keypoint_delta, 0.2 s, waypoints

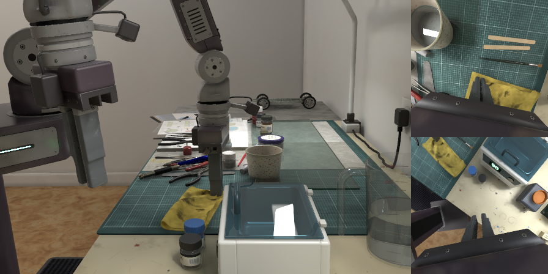R -154 174 511, 6 100 6, 71 1 -71, 13. L 10 331 841, 0 100 0, -19 0 -98, 2. Camera 345, -1 25 97, 100 4 0

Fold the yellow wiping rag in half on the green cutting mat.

R500500500 L501501501495499476504499525
